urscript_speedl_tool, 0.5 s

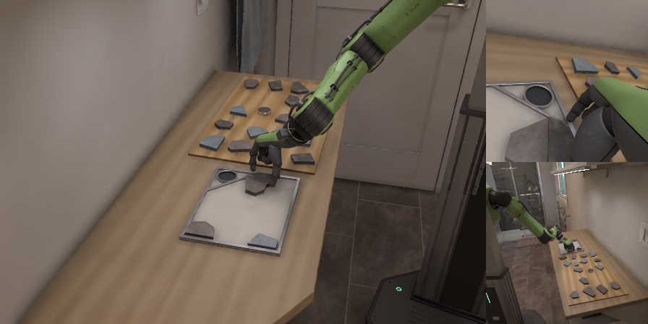R 54 705 1079, -18 98 -11, -57 -1 82, 42, tips 15 6 125, 15 85 126, 6 42 70, -10 42 61. Base. Camera 732, 0 53 85, 100 -1 0

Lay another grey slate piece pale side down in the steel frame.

speedl(in_tool([0.012, 0.001, -0.055, -0.07, 0.02, -0.01]), a=5)
rq_move(144)
set_thumb([0.000, 0.000, 0.000])
set_index([0.000, 0.000, 0.000])
set_middle([0.000, 0.001, 0.003])
set_ring([0.000, -0.001, 0.003])
set_base([0.000, 0.000, 0.000])
